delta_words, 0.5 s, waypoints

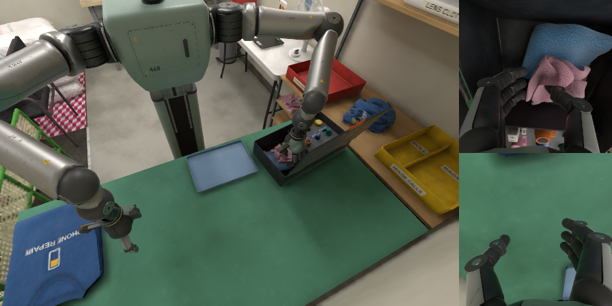R -311 692 190, 0 100 0, -36 -1 93, 88, tips 0 -54 145, 23 51 147, 0 52 147, -23 52 147. L 273 765 533, 2 100 -4, -50 5 86, 30, tips 0 25 145, 23 -22 146, 0 -23 146, -23 -23 146. Base. Camera 820, 0 81 59, 100 0 0

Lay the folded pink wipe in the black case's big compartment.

R right 0 open 1t500500500i500500500m500500500r500500500 L right 5 up 3 near 9 tipnear 8 tipright 5 open 1t500500500i500500500m500500500r500500500 B500500500
